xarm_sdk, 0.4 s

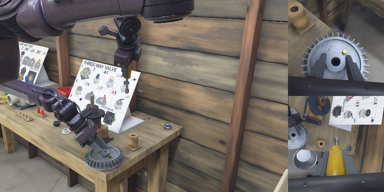R 462 -237 1145, 47 29 -84, 86 8 51, 26. L 391 -181 841, 29 -59 -75, -90 -44 0, 39. Base. Camera -319 -720 1373, 83 44 -33, 48 -88 3
right.set_servo_cartesian([461.7, -237.2, 1144.7, 148.8, -12.2, 102.5])
right.set_gripper_position(198)
left.set_servo_cartesian([391.1, -180.9, 841.0, 179.8, -41.1, -63.5])
left.set_gripper_position(299)
base.move(0.0, 0.0, 0.0)

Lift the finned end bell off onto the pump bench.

right.set_servo_cartesian([461.6, -237.4, 1144.8, 148.9, -12.2, 102.5])
right.set_gripper_position(0)
left.set_servo_cartesian([391.5, -180.8, 837.4, 179.8, -41.0, -63.1])
left.set_gripper_position(445)
base.move(0.0, 0.1, 0.0)
